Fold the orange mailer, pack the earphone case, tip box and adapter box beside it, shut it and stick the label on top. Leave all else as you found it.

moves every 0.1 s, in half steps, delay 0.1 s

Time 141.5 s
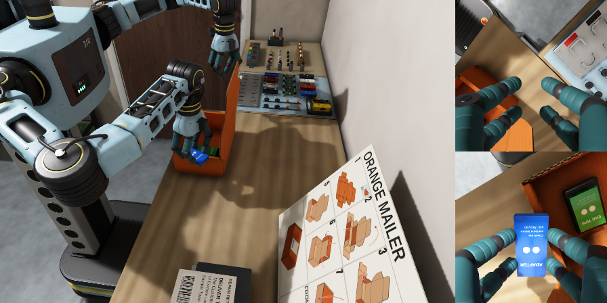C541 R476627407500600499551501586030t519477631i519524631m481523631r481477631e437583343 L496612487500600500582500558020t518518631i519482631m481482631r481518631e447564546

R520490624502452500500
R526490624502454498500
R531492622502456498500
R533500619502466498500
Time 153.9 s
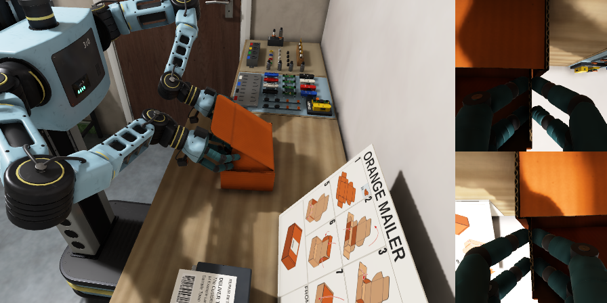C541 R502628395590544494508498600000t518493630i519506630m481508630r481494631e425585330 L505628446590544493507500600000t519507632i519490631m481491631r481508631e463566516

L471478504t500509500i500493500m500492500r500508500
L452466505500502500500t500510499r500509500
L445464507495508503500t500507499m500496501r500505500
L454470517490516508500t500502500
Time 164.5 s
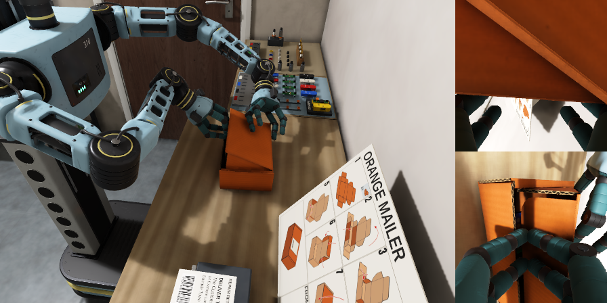C541 R497631431574568496567426496000t518490631i519503628m481502629r481490631e443595359 L528629429501537407583552521067t519543631i519460631m481458631r481542631e465580513

R489492504500502498500m500501500 L488508508502506482500i500493499
R485490503 L486510507501508474500i500493499
R483488503 L484512507502512470500
R484488501 L484514507503514466500
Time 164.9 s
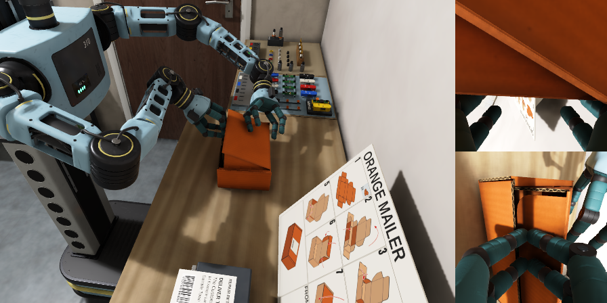C541 R495630432574567495567426495000t518490631i519503628m481502628r481490631e443595359 L527629430502536407588543519071t519543631i519456631m481458631r481543631e464580515

R482488500 L483516505503514466500i500496500
R475486501r500503498e502490500 L484516507503514464500
R471484494 L485516505501516464500i500497500
R470486457499500494500 L489512506501514465500
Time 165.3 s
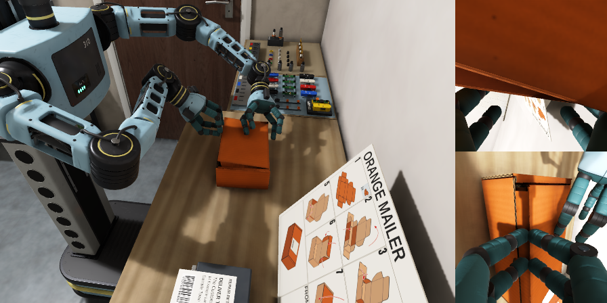C541 R491628432574567495567426495000t518491631i519505629m481504629r481490630e443594359 L525632431502537407596526512075t519543631i519452631m481458631r481543631e463581518

R477492412498498487500t500500501i500503502m500503502r500500501 L489510506500512467500i500502500
R488500375499498484500t500501501m500502502 L491506502501510476500i500503500
R497508361500498482500e414486369 L494502501501506484500i500504500
R502514358500498482500t500502500i500500501r500502501e399482374 L500492502502504490500i500504501
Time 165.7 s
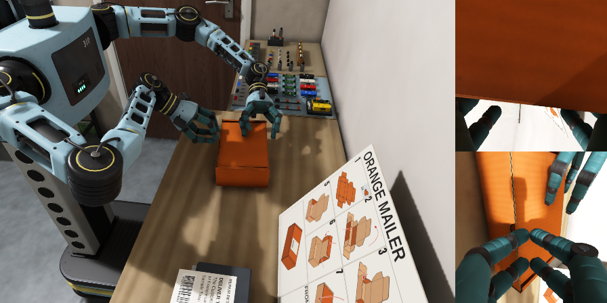C541 R489628415579561496561421496000t518491632i519507631m481506631r481490631e434593342 L524632431501536407599513506074t519543631i519453630m481458631r481543631e463582519

R502518358498498481500t500493499i500509500m500509500r500495500e385480383 L505478505503500495500t500493501i500507501m500506500r500494500
R500520359497498483500t500492499r500494500e374478395 L507466507510490502500t500487500i500513500m500512500r500488500
R493520360498498481500 L505460513516478511500i500512500m500512500
R485522360498498481500 L501464516521468518500t500488500i500512500m500512500r500488500e491424523
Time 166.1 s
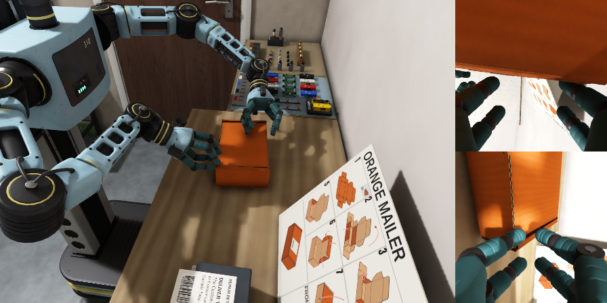C541 R490631392585552497552415497013t518485631i519515631m481514631r481486631e414590324 L525628432505541409599513511053t519532631i519463631m481466631r481534631e462577521

R479524359500498482500t500500501i500501500r500499500 L500470522522464521500t500489500i500512500m500512500r500488500e488418518
R473524360500498482500t500501500 L503476525524464521500t500495500i500512500m500505500r500493500
R464522362500498482500 L502480529524464523500t500495500i500505500m500505500r500494500
R451518366498498481500i500499500m500499500r500501500 L504482529524464523500i500505500m500504500r500496500e487430495
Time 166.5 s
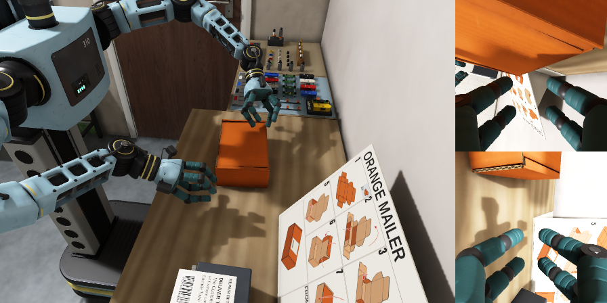C541 R486634369591542498542409498014t518485631i519516631m481515631r481485631e390584315 L526624436517553417592522533032t519524631i519475631m481475631r481524631e460563524

R440514370498498481500t500498500i500501500m500502500r500499500 L502484531524464523500t500497499i500504499m500504499r500495499e485436493
R427508377498498481500 L500486531524464521500t500492498i500513497m500512497r500488497e486440487
R419500386497496483500r500498500 L500486533524464521500t499500500i500502500m500501500r500499500e486438479
R419494394499496485500i500501500 L500488533524462523500e485438473
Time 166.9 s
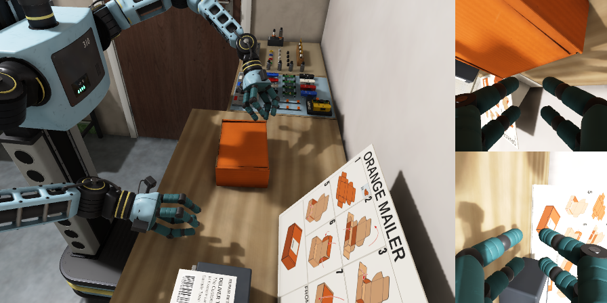C541 R476636348595532499532405499017t518483631i519516631m481517631r481484631e369576315 L527622441525566430579527554019t519517630i519483630m481483630r481516630e458553523

R427490408498498489500 L500490533524462523500r500505501e486442467
R451490437 L500492533524462523500e487448465
R474494468 L499492535524462523500e488458467
L499492535524462523500e491468472
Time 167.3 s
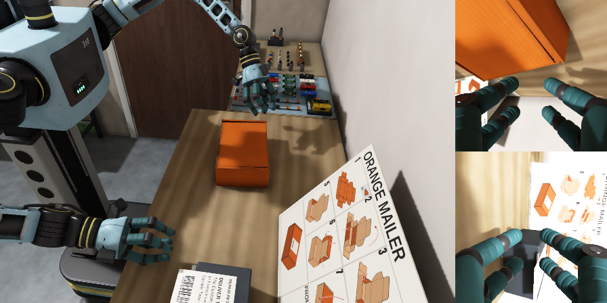C541 R466634335596528500528404500017t518483631i519517631m481517631r481483631e357570319 L527621447529578445562528573026t518521631i519479631m481479631r481521631e455544518

L497494534524462523500e493476474
R500498502 L498494532524462523500e497482473
L496492532524464523500e498486471
L496492532524464523500e500490469
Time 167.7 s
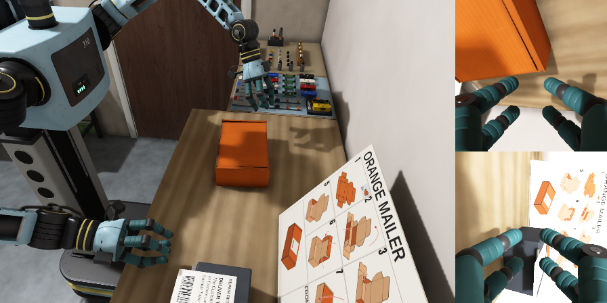C541 R466634335596528500528404500017t518483631i519517631m481517631r481483631e356570319 L527620452528588463541524588026t518521631i519479631m481479631r481521631e454540514

L495492534524464523500e502494470
L495494534524462521500e507502473
L496492532524462521500e513512478
L498492532524462521500e516520479
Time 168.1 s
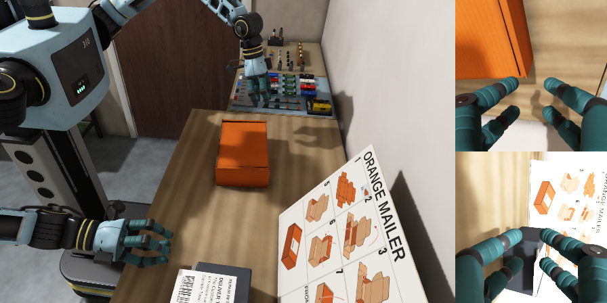C541 R466634335596528500528404500017t518483631i519517631m481517631r481483631e356570319 L526619458522596480519515597026t518521631i519479631m481479631r481521631e455540510

L497492534524464523500e518526479
L498490538522466521500e520528482
L498490540520470520500e517528487
L500492531514478513500e512522490
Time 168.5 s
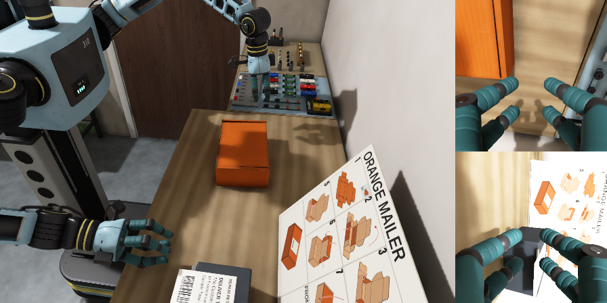C541 R466634335596528500528404500017t518483631i519517631m481517631r481483631e356570319 L526618464512599497498504600026t518521631i519479631m481479631r481521631e457544507

L498496518
hold
L497500504
hold
hold
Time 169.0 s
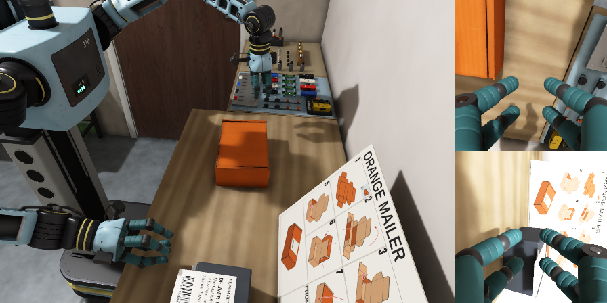C541 R466634335596528500528404500017t518483631i519517631m481517631r481483631e356570319 L526618466509600500493500600026t518521631i519479631m481479631r481521631e458545507

hold
hold
R499496504 L499500504
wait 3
R498498502
hold
hold
B501499495
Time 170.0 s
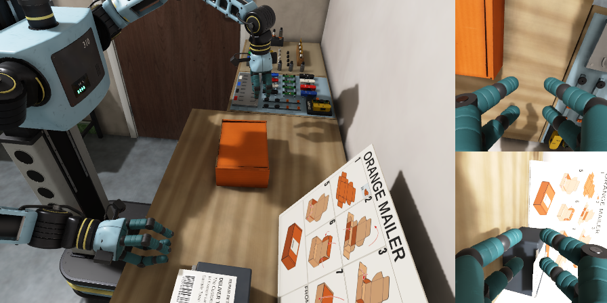C541 R466634335596528500528404500017t518483631i519517631m481517631r481483631e356570319 L526618466509600500493500600026t518521631i519479631m481479631r481521631e458545507

B505495481
B509491464
B512489453
B512489455
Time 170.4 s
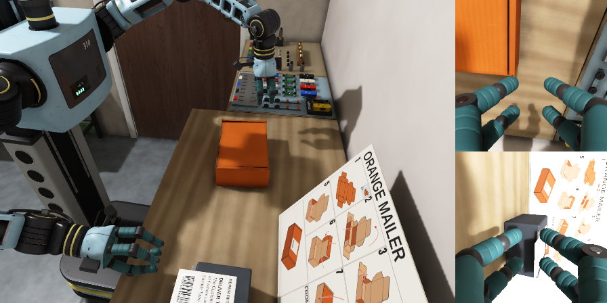C541 R459634324596528491528404498017t518483631i519517631m481517631r481483631e348570317 L530618450509600499501500600026t518521631i519479631m481479631r481521631e466545496

B509492469
hold
hold
hold
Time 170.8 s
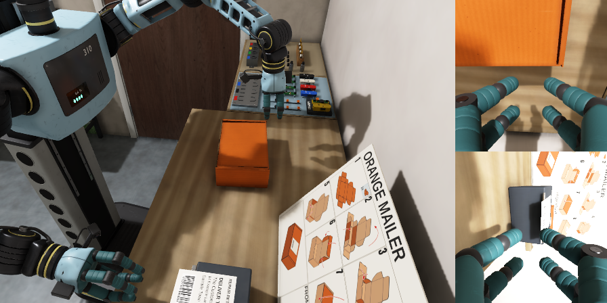C541 R454634317595528486528404496017t518483631i519517631m481517631r481483631e343570317 L532618438509600499507500600026t518521631i519479631m481479631r481521631e471545488

hold
hold
hold
hold
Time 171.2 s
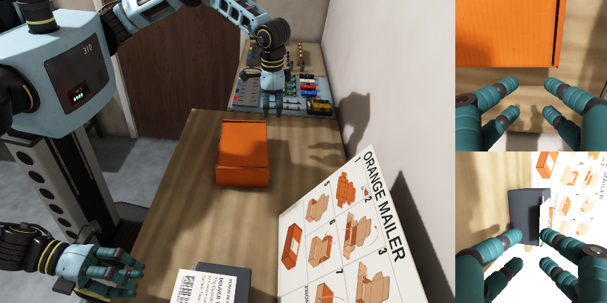C541 R455634317595528486528404496017t518483631i519517631m481517631r481483631e343570317 L532618439509600499507500600026t518521631i519479631m481479631r481521631e471545488

hold
hold
hold
hold
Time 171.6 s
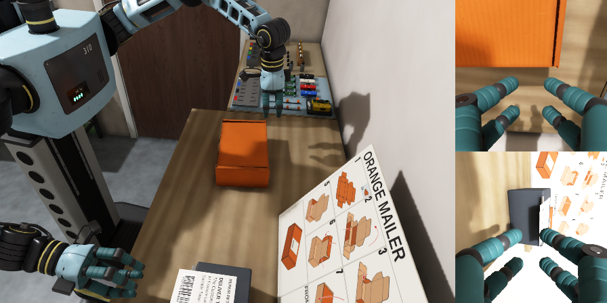C541 R454634317595528486528404496017t518483631i519517631m481517631r481483631e343570317 L532618439509600499507500600026t518521631i519479631m481479631r481521631e471545488

R525500499
R552500496
R575500493
R579502491
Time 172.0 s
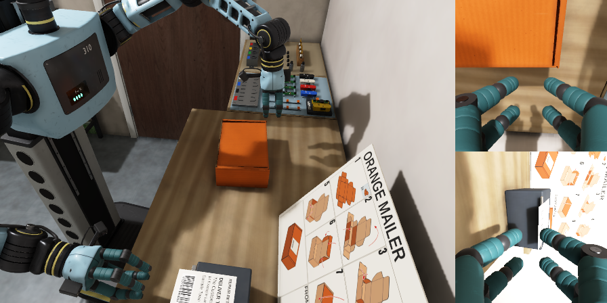C541 R461634317595528486528404496018t518483631i519517631m481517631r481483631e349573314 L532618439509600499507500600026t518521631i519479631m481479631r481521631e471545488

R571502492
R556502493t500505500i500496500m500496500r500505500
R544502496
R531500498t500505500i500496500m500496500r500505500
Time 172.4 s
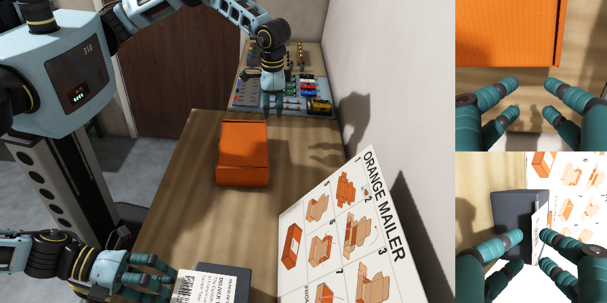C541 R472635315595528486528404496012t518486631i519514631m481515631r481486631e357577310 L532618439509600499507500600026t518521631i519479631m481479631r481521631e471545488

R520500500t500505500i500496500m500496500r500505500
Rt500505500i500496500m500496500r500505500
Rt500505500i500496500m500496500r500505500
R500498502t500505500i500496500m500496500r500505500
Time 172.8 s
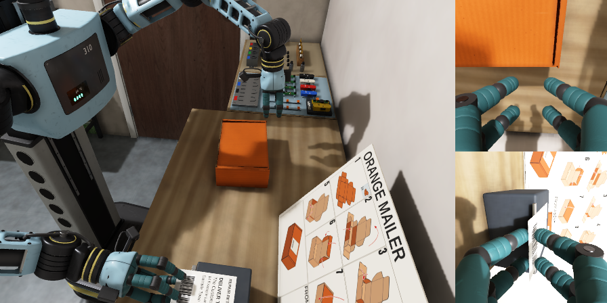C541 R475635315595528486528404496002t518492631i519510631m481510631r481491631e359578310 L532618439509600499507500600026t518521631i519479631m481479631r481521631e471545488

Ri500496500m500496500r500505500
Ri500500501m500495500
R500494502t500503498i500495498m500495498r500505498
R500488502t500509495i500486493m500487493r500514493
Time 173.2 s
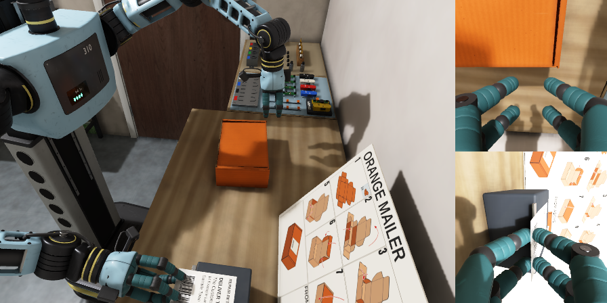C541 R474635315595528486528404496000t518495631i519509632m481508632r481494632e359578310 L532618439509600499507500600026t518521631i519479631m481479631r481521631e471545488

R500474502t500514492i500478487m500479487r500522486
R500458502t500515492i500477486m500477486r500523485
R497438504i500478487m500478487
R498426508t500514493r500522487
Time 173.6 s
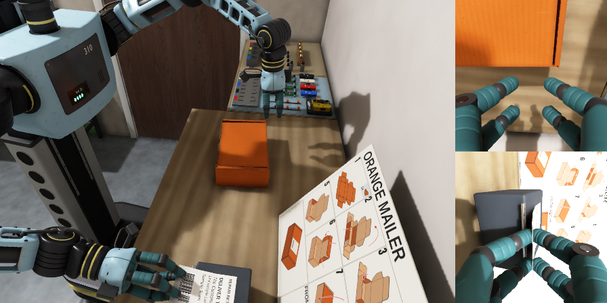C541 R475630315595528486528404496000t518496630i519507630m481507630r481496630e357576310 L532618439509600499507500600026t518521631i519479631m481479631r481521631e471545488

R511428535498498498500t500513493
R527438567r500521487
R540456598
R546470615500496500500
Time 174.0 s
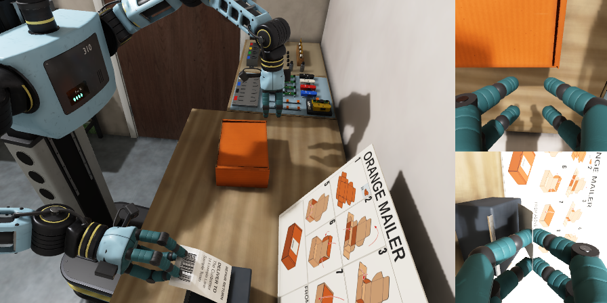C541 R478619323595527487527404497000t518496630i519507630m481507630r481496630e358575310 L532618439509600499507500600026t518521631i519479631m481479631r481521631e471545488

R544482625
R542490629500496500500
R537494630500496500500
R535494629e614546500
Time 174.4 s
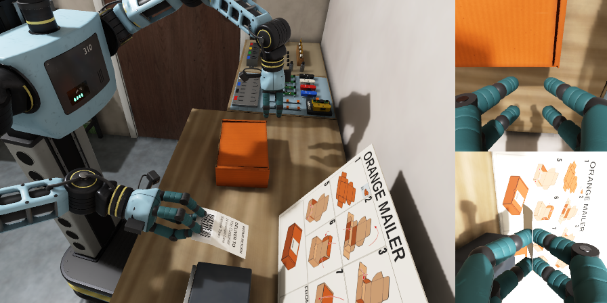C541 R486617343595528488528404497000t518496630i519507630m481507630r481496630e372582308 L532618439509600499507500600026t518521631i519479631m481479631r481521631e471545488

R533494631500496498500
R531494631500496498500
R529496632500496500500
R525498631e627546546
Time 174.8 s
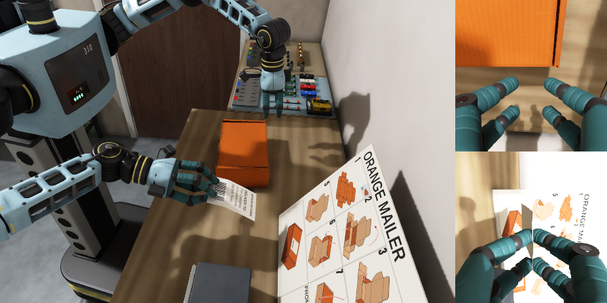C541 R491616365596527490527404497000t518496630i519507630m481507630r481496630e392590310 L532618439509600499507500600026t518521631i519479631m481479631r481521631e470545488

R522498633e626544556
R520500633500496500500e621540569
R518500634e613542580
R516500634500496500500e605538588
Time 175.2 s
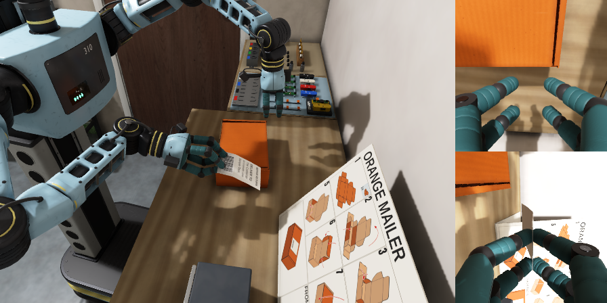C541 R495617386596528491528404498000t518496630i519507630m481507630r481496630e412598321 L532618439509600499507500600026t518521631i519479631m481479631r481521631e470545488

R514502633500496500500e597534597
R512506633e586530601
R513512631e574530609
R510516622e561526604
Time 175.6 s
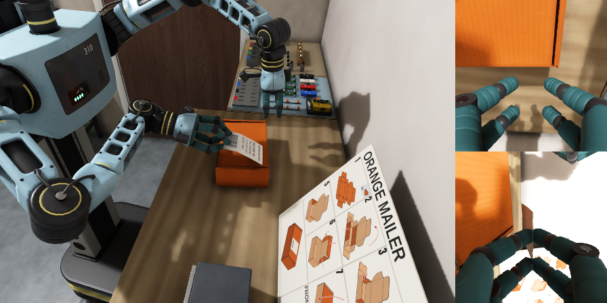C541 R498618408596528492528404498000t518496630i519507630m481507630r481496630e428603338 L532618439509600499507500600026t518521631i519479631m481479631r481521631e470545488

R505514587500498500500
hold
hold
hold
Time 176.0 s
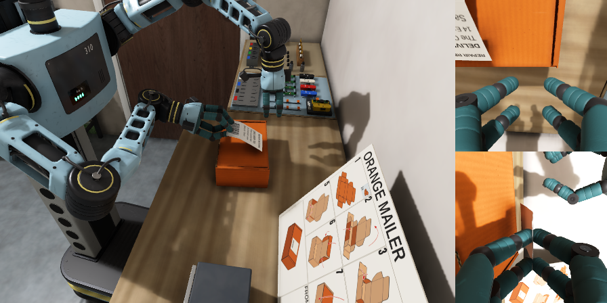C541 R499620419596528493528404499000t518496630i519507630m481507630r481496630e433605348 L532618439509600499507500600026t518521631i519479631m481479631r481521631e470545488

hold
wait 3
R498500498
hold
hold
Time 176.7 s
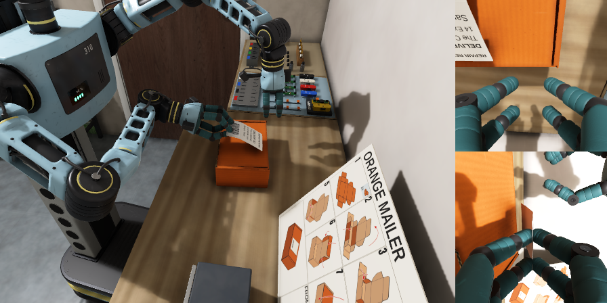C541 R499620419596528493528404499000t518496630i519507630m481507630r481496630e433605348 L532618439509600499507500600026t518521631i519479631m481479631r481521631e470545488

hold
R498518500502500513500
R498536500503498527500 L495498495
R498546500503498537500 L483500474e506510489
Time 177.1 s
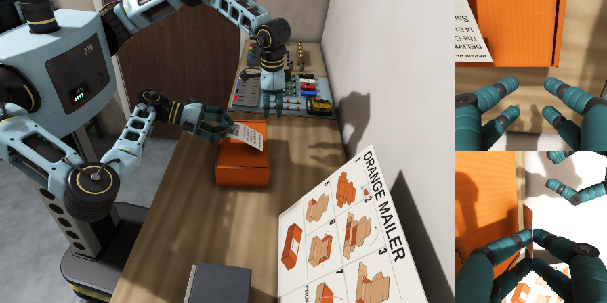C541 R499622419594533494533406498000t518496630i519507630m481507630r481496630e432606348 L532618439509600499507500600026t518521631i519479631m481479631r481521631e470545488

R496542499504500542500 L470504445500498500500e510520480
R496532499504500542500 L466514416e518540461
R494522499502500541500 L469526398e518552440
R496512499502500529500t500512494i500477487m500478487 L476544404500500500500
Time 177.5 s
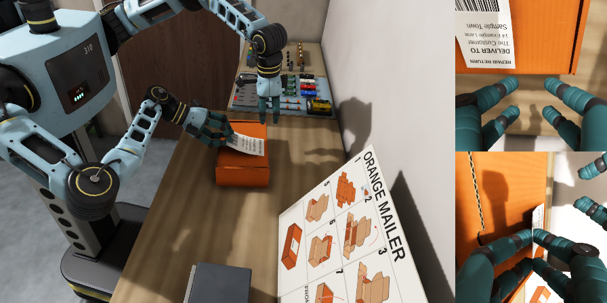C541 R499629419584554495554416497000t518496630i519507630m481507630r481496630e433606348 L528620428509600499506500600026t518521631i519479631m481479631r481521631e472549484

R496504499501500516500 L479560422
L483564452
L486560477498500498500
L493546495
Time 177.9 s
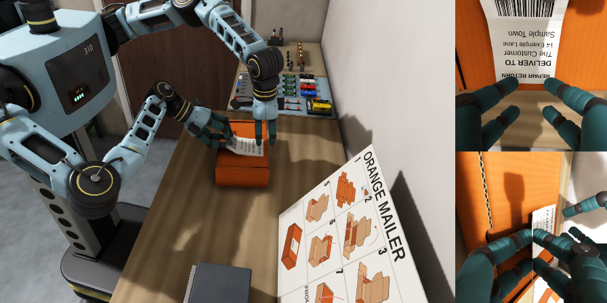C541 R499630419580560495560420496000t518496630i519507630m481507630r481496630e433606349 L525630417509600500506500600026t518521631i519479631m481479631r481521631e473556476

L496532501
L498518502
hold
Lt501500501
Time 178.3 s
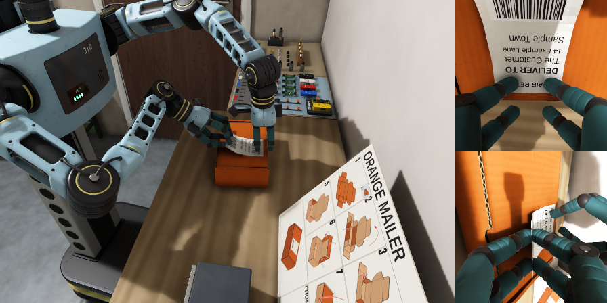C541 R498630419580560495560420496000t518496630i519507630m481507630r481496630e433606349 L525632417509600499506500600026t518521630i519479631m481479631r481521631e474557475

hold
Lt501499500i500503500m500504499r500496499
L498514502t500496499i500508498m500509497r500491497
Lt500493498i500511497m500512496r500488496
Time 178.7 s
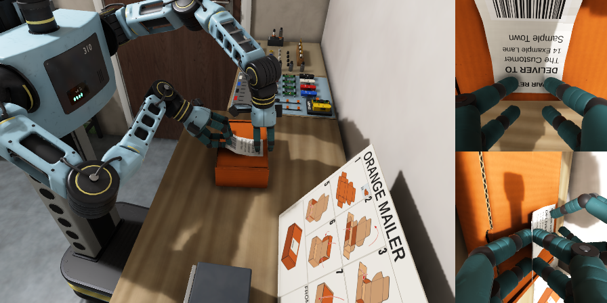C541 R498630419580560495560420496000t518496630i519507630m481507630r481496630e433606349 L525632417509600499506500600025t518521630i519479630m481482630r481518630e474558475

R498496500 L498516502m500508497r500492497
Rt500506497i500488494m500488494r500511494 L498516500t500496500i500505499m500503500r500497500
R496494499t501500500i500500499m500501500r500500501 Lt500498501i500500501m500497501r500502501
R494496499t500498500i500502500m500502500r500498500 Lt500500502i500496502m500495502r500505502
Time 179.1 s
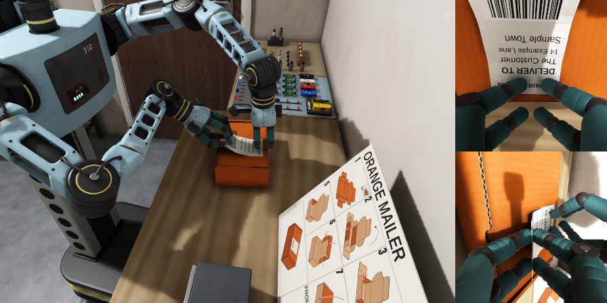C541 R498629419580560495560420497000t518496630i519508630m481507630r481495631e433606349 L525633418509600500506499600013t518517629i519488628m481489628r481511628e474558475

R494494499t500496500i500504500m500504500r500496500 Li500495502m500494502r500505502
R494496501t500499500i500501500m500501500r500499500 Lt500501502i500494502r500505502
R492494500t500498499i500503500m500503500r500498499 Lt500502501m500496501r500504501
R492494500t500488499i500511500m500511500r500487499 Li500494502
